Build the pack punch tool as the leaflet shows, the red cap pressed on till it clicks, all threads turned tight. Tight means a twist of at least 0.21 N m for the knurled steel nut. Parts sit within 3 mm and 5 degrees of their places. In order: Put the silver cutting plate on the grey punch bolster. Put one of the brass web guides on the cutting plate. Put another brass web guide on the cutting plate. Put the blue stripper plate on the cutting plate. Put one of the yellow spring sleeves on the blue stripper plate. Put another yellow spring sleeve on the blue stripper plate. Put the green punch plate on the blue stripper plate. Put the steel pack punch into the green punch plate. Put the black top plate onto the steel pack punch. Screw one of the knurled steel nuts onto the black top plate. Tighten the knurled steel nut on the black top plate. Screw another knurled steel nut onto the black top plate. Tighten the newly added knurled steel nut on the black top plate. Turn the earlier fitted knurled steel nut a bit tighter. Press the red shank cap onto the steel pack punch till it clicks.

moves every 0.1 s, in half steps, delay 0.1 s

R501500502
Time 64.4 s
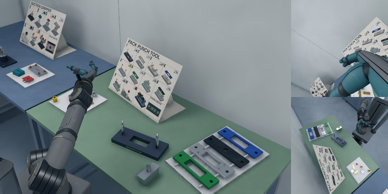C534 R439658540438486577575519564081t513490603i518589604m503590605e435678412

B501501494
B503503480
B505507461
B508510445
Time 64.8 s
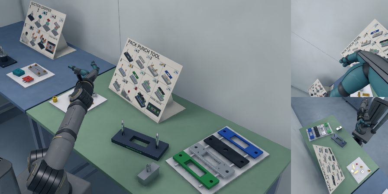C534 R442658540440486579577518561081t513490603i518589604m503590605e434678412

B509511436
B510511435
B509510441
B507508454
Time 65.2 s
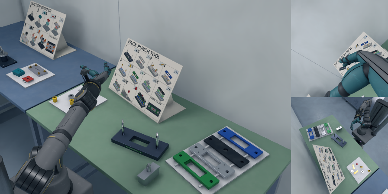C534 R454658538455486588586518547081t513490603i518589604m503590605e426678413

R503500501 B503504473
hold
hold
hold
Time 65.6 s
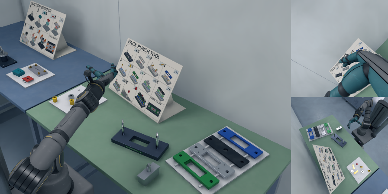C534 R459658536461486591589518541081t513490603i518589604m503590605e421678414

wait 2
R501500504
R497498511497500499500
R494498521495498497500
R488496533492498496500
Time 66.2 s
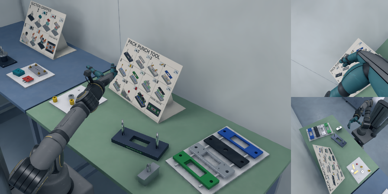C534 R459658537460486591589518542081t513490603i518589604m503590605e421678414

R482496546489496497500
R475498559486496496500
R478496566482498491500
R500492563478504478500e476432567
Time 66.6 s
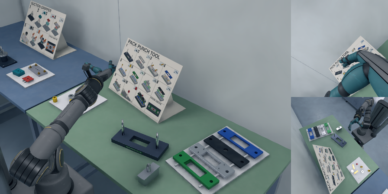C534 R456658543459492591589519542081t513490603i518589604m503590605e422672419

R538484553472512461500e459428579
R575480543465518446500e451430592
R600482536458522438500e453434606
R617490535451522434500e464438621
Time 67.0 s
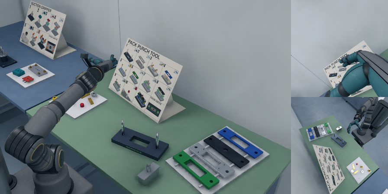C534 R460657552463513592593508536081t513490603i518589604m503590605e416660431

R630502535445518436500e481446633
R642518533440514440500e503456642
R655536529436510446500e527470645
R666556519431508451500e551484641
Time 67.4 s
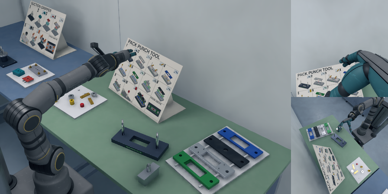C534 R480657558484550585594482528081t513490603i518589604m503590605e412651452

R676574503431504458500
R683592486432500466500
R685608466435496475500e611532598
R684620443437494483500e624546577
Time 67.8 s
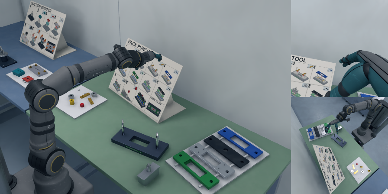C534 R509669559503581559589471535081t513490603i518589604m503590605e422649474

R678628422442492490500e632558549
R667632400449492494500e630566529
R651634389455490498500e623574510
R634632378463490502500e613578492
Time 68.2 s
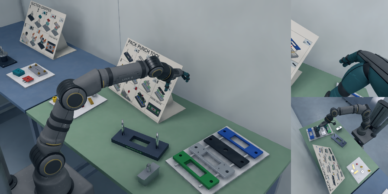C534 R538690547508596529585479548081t513490603i518589604m503590605e444658485

R615626371468490504500e604580478
R596616369475492506500
R578606373481494506500
R562594382485494505500
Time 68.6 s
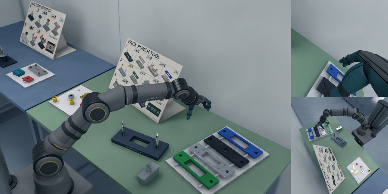C534 R559711526505599509582491556081t513490603i518589604m503590605e462671483

R548580398489494504500
R535566415491496505500
R522548434493498504500
R513532456
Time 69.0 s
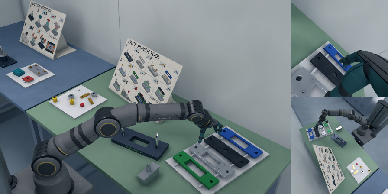C534 R568726508501600502580498560081t513490603i518589604m503590605e471682477

R507516477
hold
hold
hold
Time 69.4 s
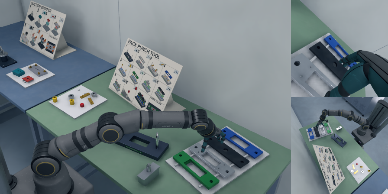C534 R570730502500600500580500560081t513490603i518589604m503590605e473685475

hold
hold
Ri501500500
Rm501500500
Ri502500500m502500500
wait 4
R501518497t500501500i500497501m500499500
R502538493500498500500t500504501i500493501m500495500
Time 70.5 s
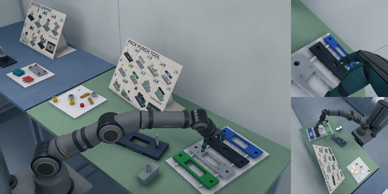C534 R570730502500600500580500560081t513490603i520589604m505590605e473685475

R503556489t500505501i500493501
R504560488t500508501i500495500m500495500
R504556492i500497500m500495500
R503548495t500502500i500501500m500499500
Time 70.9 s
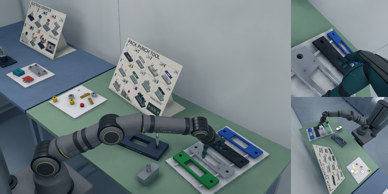C534 R570738501500600500580500561073t513497605i520581605m505584605e473686474

R500538500t500507501i500496500m500496500
R498532501t500501500i500499500m500498500
R500524500t500506500i500498500m500497500
R500516500t500498499i500501500m500499500
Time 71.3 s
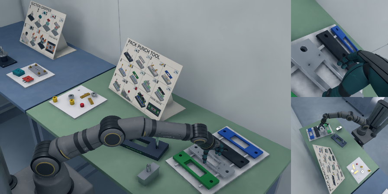C534 R570745500500600500580500561066t513501605i520578606m505580605e474688474

R500508500
hold
hold
Rt500499500
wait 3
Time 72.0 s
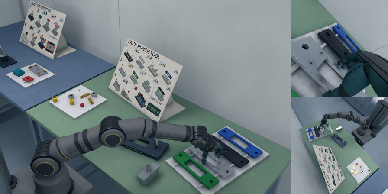C534 R570747500500600500580500561068t513499604i520579606m505580605e474688474

Rt500504500i500498500m500497500
Rt500506500i500496500m500495500
Rt500506500m500495500
Rt500506500i500496500m500495500
Rt500506500i500496500m500495500
Rt500501500i500496500m500495500
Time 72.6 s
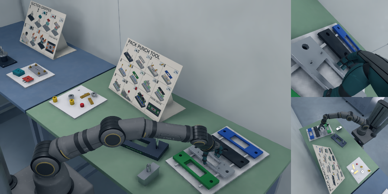C534 R570747500500600500580500561057t513505604i520575606m505574605e474688474

Ri500501500m501500500
Rt500511500i500497500m500496499
Rt501523498i500491500m500491499
Rt502530495i499486499m499486497
R501496502
R499480504t502529494i499486498m500485497
R493460511499498498500i499486499
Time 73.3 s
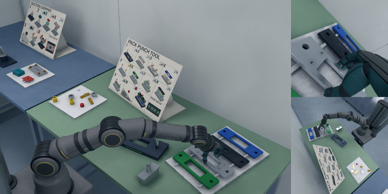C534 R570747500500600500580500561052t513507604i520572605m505572605e474688474

R476436529499494498500
R453422549500490500500
R432416567500486500500
R413420575500484500500
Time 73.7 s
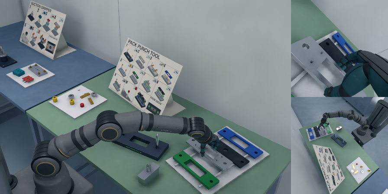C534 R566738505500600500577500563052t513508604i520573605m506572605e472683475

R401426575500482500500
R391434572501482502500
R383442566501482502500
R379450561501482502500
